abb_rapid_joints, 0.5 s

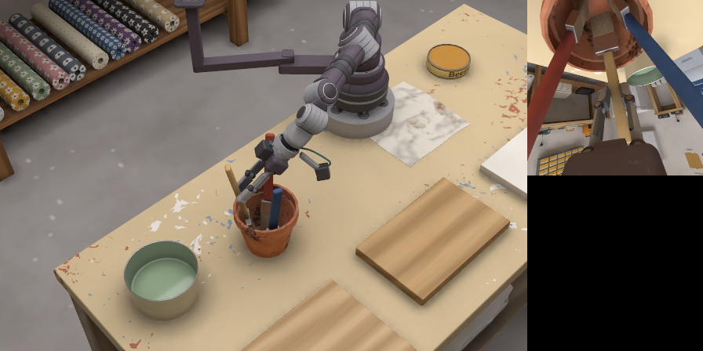R joints 0 66 -51 45 -20 54 -100, 375 -216 153, 13 -62 -77, 98 21 0, 16. Camera 1229 -109 1102, -68 -6 -73, -5 100 -3
MoveAbsJ [0.2,65.9,-51.0,45.1,-20.4,54.4,-100.1], vmax, fine, tool0;
g_MoveTo 16.0;

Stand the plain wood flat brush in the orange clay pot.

MoveAbsJ [0.3,66.0,-51.0,45.2,-20.6,54.0,-100.2], vmax, fine, tool0;
g_MoveTo 36.2;
